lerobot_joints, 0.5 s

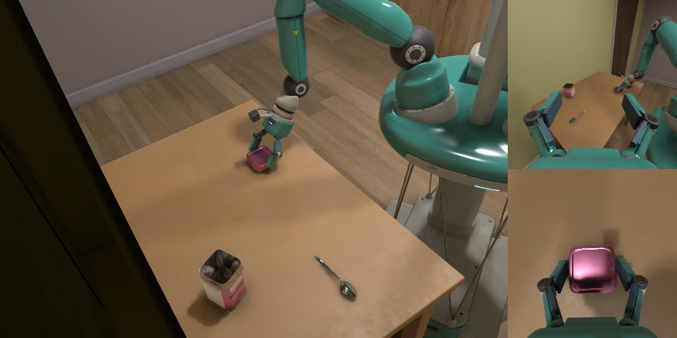R joints 63 31 134 156 34 -18, 320 -516 25, 52 -25 -82, -44 -90 1, 79. L joints 12 8 133 78 69 33, 403 70 395, 26 -96 -7, -97 -25 -7, 96. Torso joints 512. Camera 1115 51 890, -58 -44 -68, -53 85 -10
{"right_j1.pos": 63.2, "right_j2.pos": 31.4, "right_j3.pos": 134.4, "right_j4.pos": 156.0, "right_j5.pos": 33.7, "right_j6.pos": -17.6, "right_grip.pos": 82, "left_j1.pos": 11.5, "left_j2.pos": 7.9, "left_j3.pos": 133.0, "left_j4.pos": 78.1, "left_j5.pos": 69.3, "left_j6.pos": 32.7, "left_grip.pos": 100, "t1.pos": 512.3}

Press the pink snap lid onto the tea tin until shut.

{"right_j1.pos": 49.3, "right_j2.pos": 19.2, "right_j3.pos": 131.8, "right_j4.pos": 157.4, "right_j5.pos": 17.1, "right_j6.pos": -12.7, "right_grip.pos": 67, "left_j1.pos": 11.5, "left_j2.pos": 7.9, "left_j3.pos": 133.0, "left_j4.pos": 78.2, "left_j5.pos": 69.2, "left_j6.pos": 32.7, "left_grip.pos": 100, "t1.pos": 512.2}
